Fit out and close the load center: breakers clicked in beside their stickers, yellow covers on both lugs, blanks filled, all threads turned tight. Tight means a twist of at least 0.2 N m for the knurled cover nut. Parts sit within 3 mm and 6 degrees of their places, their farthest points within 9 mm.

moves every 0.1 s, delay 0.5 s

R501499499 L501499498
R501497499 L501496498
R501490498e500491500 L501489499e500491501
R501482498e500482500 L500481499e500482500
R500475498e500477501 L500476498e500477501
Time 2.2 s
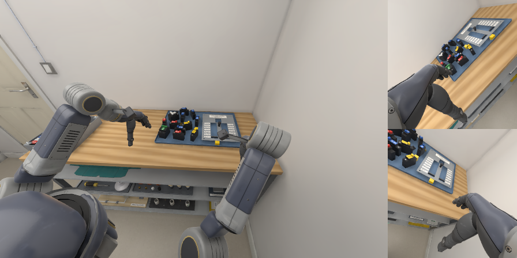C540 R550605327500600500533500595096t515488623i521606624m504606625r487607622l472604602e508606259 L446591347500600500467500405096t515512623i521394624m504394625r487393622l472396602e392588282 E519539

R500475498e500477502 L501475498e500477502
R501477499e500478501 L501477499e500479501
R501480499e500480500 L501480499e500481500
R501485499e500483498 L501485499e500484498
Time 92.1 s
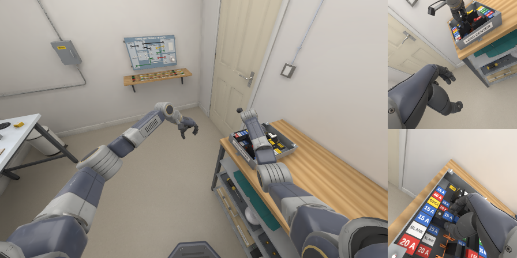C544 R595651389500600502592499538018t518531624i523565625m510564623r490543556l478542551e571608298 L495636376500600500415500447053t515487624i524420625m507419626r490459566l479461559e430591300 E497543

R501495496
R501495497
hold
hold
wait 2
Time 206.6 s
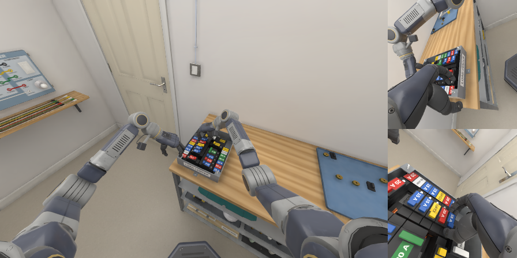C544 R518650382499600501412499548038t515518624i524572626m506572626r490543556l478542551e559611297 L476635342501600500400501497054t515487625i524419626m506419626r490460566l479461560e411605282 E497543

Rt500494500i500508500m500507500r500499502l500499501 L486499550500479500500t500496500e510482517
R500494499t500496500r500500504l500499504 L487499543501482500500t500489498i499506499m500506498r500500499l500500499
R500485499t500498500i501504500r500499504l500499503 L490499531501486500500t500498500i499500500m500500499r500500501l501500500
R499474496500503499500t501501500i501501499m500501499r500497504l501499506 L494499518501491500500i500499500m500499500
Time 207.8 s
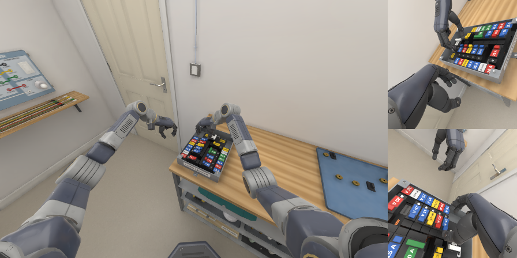C544 R517636376500600500424500565053t515513624i524581625m506580625r490540564l479540559e559615293 L466635375500600500412500452035t515478625i524428626m506428625r490460566l479461560e417595293 E497543

hold
hold
R500500499500500500500
R500499499
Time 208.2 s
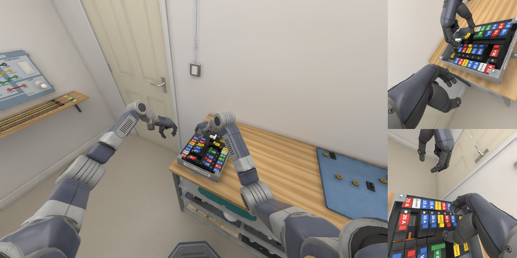C544 R514635368500600501449499586053t515513624i524581625m506580625r490540566l479539560e557623285 L466635376500600500412500452035t515478625i524428626m506428625r490460566l479461560e418595293 E497543

hold
hold
hold
B499494493
B498485479
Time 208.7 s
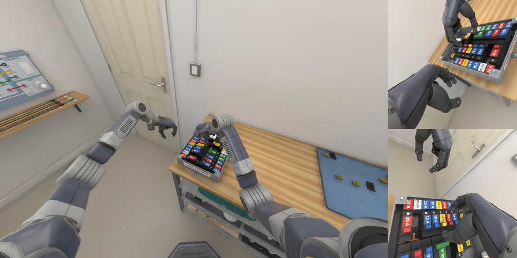C544 R513636367500600500452500588053t515513624i524581625m506580625r490540566l479539560e556623285 L466636375500600500412500452035t515478625i524428626m506428625r490460566l479461560e417595293 E497543

B496473464
B494464451
B493455441
B492450434
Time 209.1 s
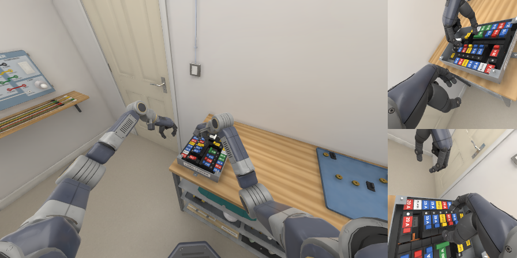C544 R514635367500600500452500588053t515513624i524581625m506580625r490540566l479539560e557623285 L466636375501600500412501452035t515478625i524428626m506428625r490460566l479461560e419595293 E497543

B490447430
B489447428
B490449429
B492452435
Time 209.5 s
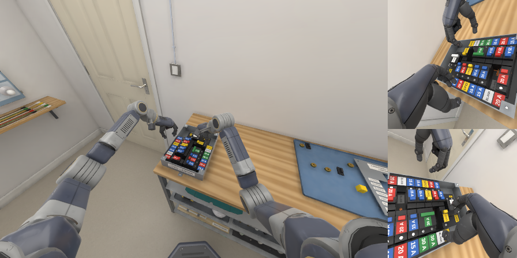C544 R515635367500600500452500588053t515513624i524581625m506580625r490540566l479539560e558623284 L467636375501600500412501452035t515478625i524428626m506428625r490460566l479461560e419595293 E497543

B493458443
B494466454
B496476467
B498487482
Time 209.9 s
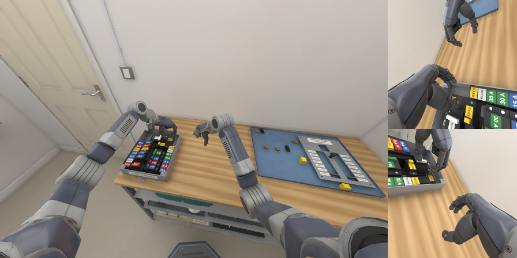C544 R513635367500600500452500588053t515513624i524581625m506580625r490540566l479539560e556623284 L466635375500600500412500452035t515478625i524428626m506428625r490460566l479461560e417595293 E497543

B501494492
B504492488
B508483475
B511472459
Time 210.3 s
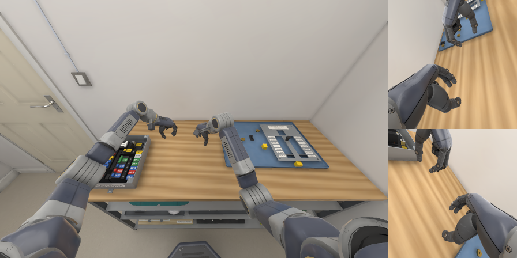C544 R513636367499600500452500588053t515513624i524581625m506580625r490540566l479539560e554623285 L465635375500600500412500453035t515478625i524428626m506428625r490460566l479461560e415595293 E497543

B514462447
B517455437
B518450431
B518449428
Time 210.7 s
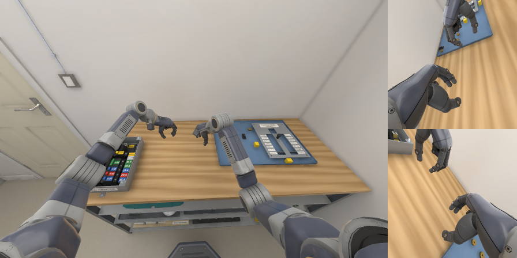C544 R515635368501600500452500588053t515513624i524581625m506580625r490540566l479539560e560623286 L467636376501600500412501452035t515478625i524428626m506428625r490460566l479461560e421595294 E497543

B518449429
B518452432
B516456437
B514463446
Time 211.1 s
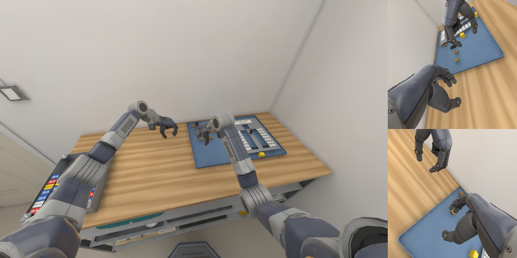C544 R514636367500600500452500588053t515513624i524581625m506580625r490540566l479539560e556623284 L467636375500600500412500453035t515478625i524428626m506428625r490460566l479461560e418595293 E497543

B511471458
B508480472
B504490486
hold
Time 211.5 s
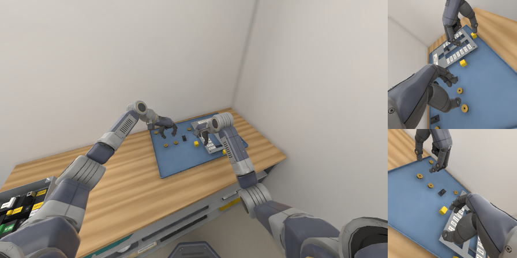C544 R513635367500600500452500588053t515513624i524581625m506580625r490540566l479539560e556623284 L466636375500600500412500452035t515478625i524428626m506428625r490460566l479461560e417595292 E497543

hold
hold
hold
hold
